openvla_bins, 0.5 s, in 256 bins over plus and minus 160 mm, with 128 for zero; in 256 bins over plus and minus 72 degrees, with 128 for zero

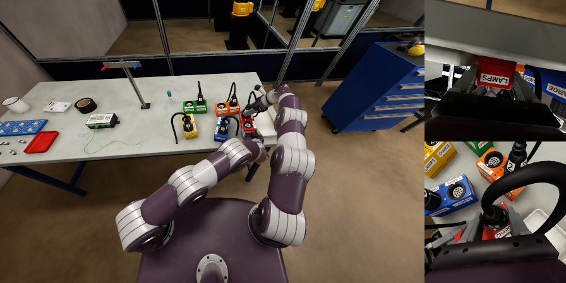R 215 -186 865, -57 23 79, 43 -73 53, 54. L 223 -60 847, -1 -57 82, -100 2 1, 75. Camera 693, 0 -58 -82

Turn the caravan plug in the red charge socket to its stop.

128 130 130 128 158 170 119 128 128 128 128 128 128 177
